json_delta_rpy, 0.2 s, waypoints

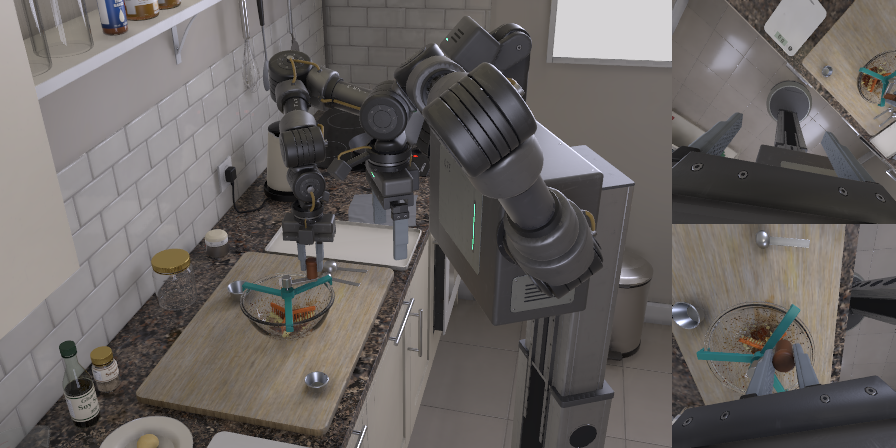R 372 -275 170, 0 0 -100, -94 34 0, 26. L 302 138 464, 0 0 -100, 0 -100 0, 110. Base. Camera 578 1158 1063, -16 -86 -48, -98 21 -5

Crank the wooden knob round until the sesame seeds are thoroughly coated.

{"right": {"position": {"x": 27.4, "y": -40.7, "z": -0.2}, "rotation": {"roll": -0.3, "pitch": 0.1, "yaw": -0.2}, "grip": 0.00}, "left": {"position": {"x": 0.1, "y": -0.4, "z": 0.1}, "rotation": {"roll": 0.1, "pitch": 0.0, "yaw": 0.0}}}
